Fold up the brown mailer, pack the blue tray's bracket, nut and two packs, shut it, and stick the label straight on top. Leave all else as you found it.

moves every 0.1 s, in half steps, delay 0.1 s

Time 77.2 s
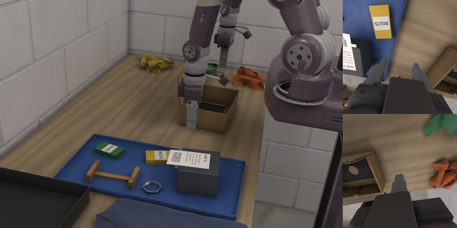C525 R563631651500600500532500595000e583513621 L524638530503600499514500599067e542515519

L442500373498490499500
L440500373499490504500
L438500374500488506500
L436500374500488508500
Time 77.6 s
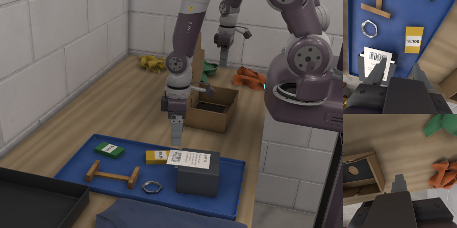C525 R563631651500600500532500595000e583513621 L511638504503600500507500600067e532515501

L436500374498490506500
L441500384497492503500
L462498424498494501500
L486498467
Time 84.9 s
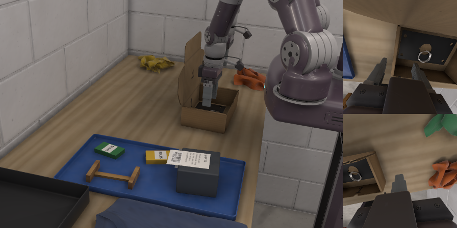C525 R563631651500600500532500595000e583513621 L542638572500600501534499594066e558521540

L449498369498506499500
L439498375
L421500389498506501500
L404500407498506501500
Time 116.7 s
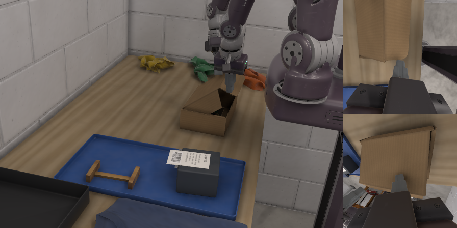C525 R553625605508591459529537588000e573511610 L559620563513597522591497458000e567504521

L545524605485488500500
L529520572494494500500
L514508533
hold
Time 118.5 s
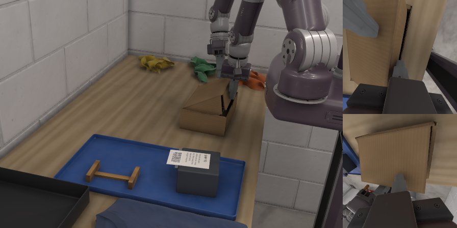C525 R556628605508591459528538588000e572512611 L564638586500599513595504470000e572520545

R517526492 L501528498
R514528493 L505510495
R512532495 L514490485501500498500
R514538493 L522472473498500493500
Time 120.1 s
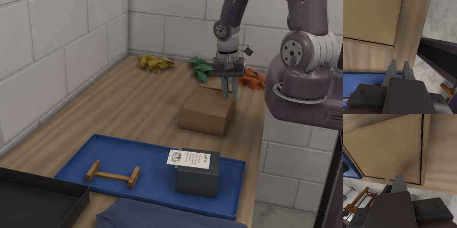C525 R561639607503591458529539587000e572521617 L555624551519598501594482472020e562506525

R486470538510504511500 L393494369483492477500
R479486540513504507500 L384512375488490476511
R477494540513504507500 L381522378492490475500
R478494538513504507500 L385524379493490478504
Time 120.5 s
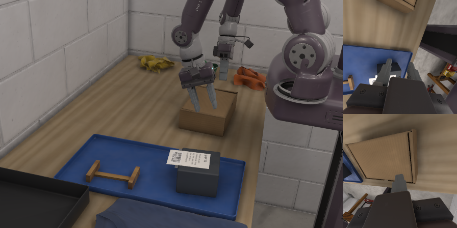C525 R558633616495593464529535589000e578515617 L532623524536593494591464481042e543508512

R485496527511504507500 L403528386494494484500
R492496516509504504500 L423532391494496490500
L442538398
R499498502 L454540407498500499500
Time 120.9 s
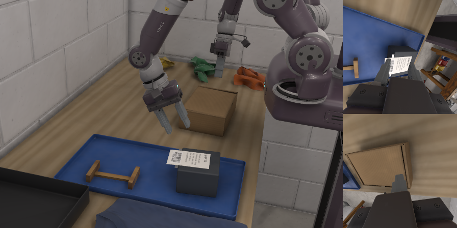C525 R555633621490595471530531590000e579514617 L512629502547588494587453487046e525520498

L474528440
hold
hold
hold
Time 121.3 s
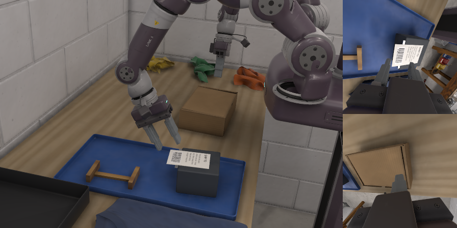C525 R554633621490595471530530590000e579514617 L507634491547588493587452487046e519527491

hold
L501500498
L509518498
L523552500
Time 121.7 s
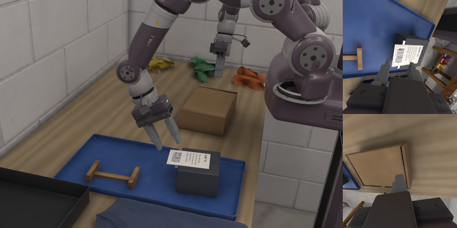C525 R554633621490595471530530590000e579514617 L507635492547588493587453487046e519527491

L529562501
L520542501
L513514499
L515494498
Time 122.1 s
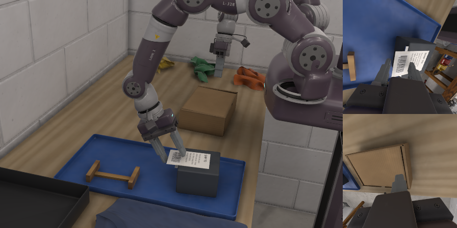C525 R554633621490595471530530590000e579514617 L512645492547588493587452487046e517533492

L513482497
L505472497
L501472498500500500482
L500478500
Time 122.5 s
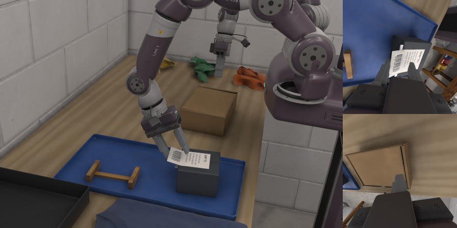C525 R554633621490595471530530590000e579514617 L513641491547588493587453487046e519530491

L502488501500500500469
L506494500
hold
hold
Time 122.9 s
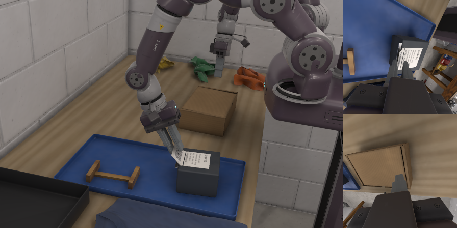C525 R554633621491595471530530590000e579514617 L513638492546588493587453487015e520527491

L504502499501500498485
hold
hold
hold
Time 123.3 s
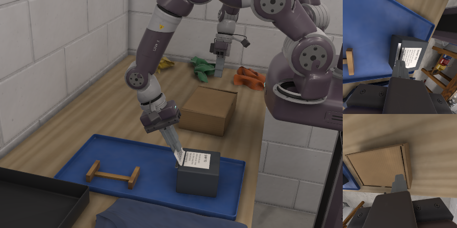C525 R554633621490595471530530590000e579514617 L513638492547588493587453487000e520528491

L504494499
L507476498
L516462496
L526456494
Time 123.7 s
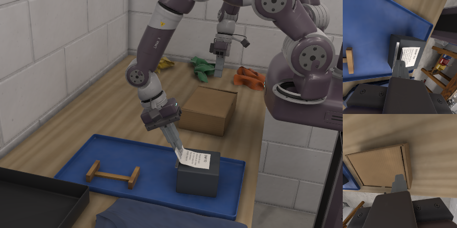C525 R554633621491595471530530590000e579514617 L514635492547588493587453487000e521526491

L534448494499500502500
L539434494499500504500
L540424512501492504500
L538420545504478507500
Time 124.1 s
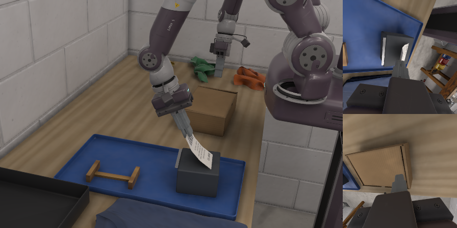C525 R554633621491595471530530590000e579514617 L521624491545589493588455487000e528515490

L535438588506460502500
L536468631508442494500
L535492658510432486500
L535502668511428482500
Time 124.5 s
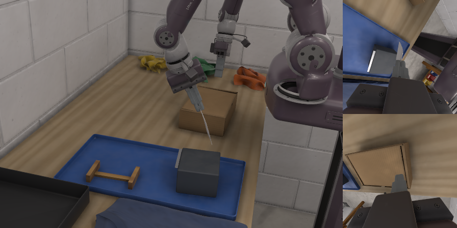C525 R555633621490595471530530590000e579514617 L528614512544589511588455514000e539505494

L533502668513426483500
L535502666512424485500
L533500666512424485500
L532500665512426485500
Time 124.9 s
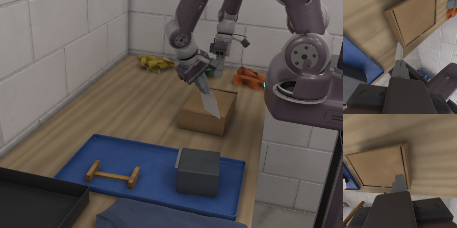C525 R554633621491595471530530590000e579514617 L535614547541583539565444551000e541507506

L529504660512430485500
L528512654512436487500
L528526639510452492500
L532544624507474496500
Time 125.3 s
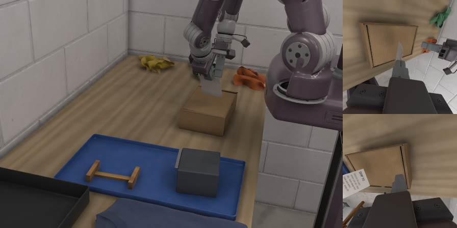C525 R554633621491595471530530590000e579514617 L542616580526576560530435570000e548511520

L528542590
L516524543502496499500
L504504509
hold
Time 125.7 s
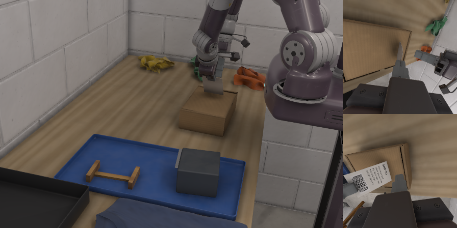C525 R554633621490595471530530590000e579514617 L546623596522574563524433571000e552519531

hold
hold
R492518469 L497524487
R481534439 L493546471501498502500
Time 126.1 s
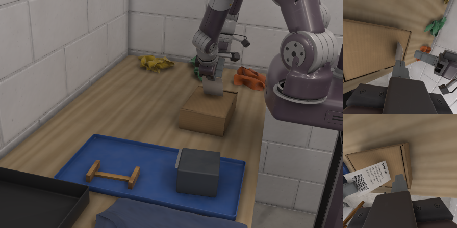C525 R554633621490595471530530590000e579514617 L546623595522574563524433570000e552520531

R474538417 L489556462
R471530412 L489552464e474538504
R473530412499500502500 L493554469
R477530422 L496550476
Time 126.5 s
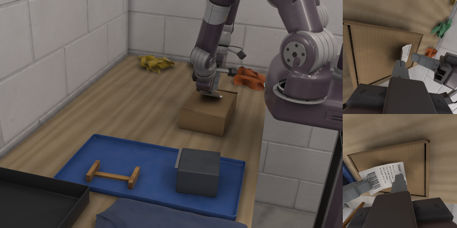C525 R549641604491595471530530590000e571519611 L544635589521574564524433570000e548527531

R486524451 L500530485
R495518480 L501510490
hold
L502504494
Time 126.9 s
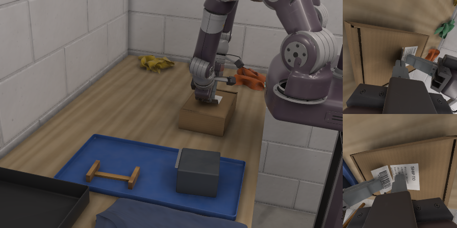C525 R546645597490595471530530590000e567523604 L543640587520573565524432569000e545533532

hold
hold
L499498498500500500500
hold
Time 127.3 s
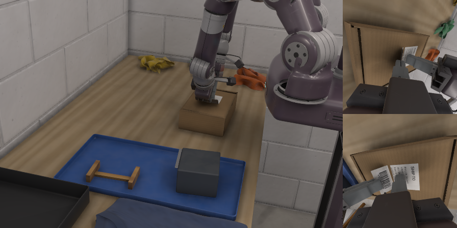C525 R546645597490595471530531590000e567523605 L543640587520573565524431569000e545533532

hold
R501506496
L501498498500500500500
hold
hold
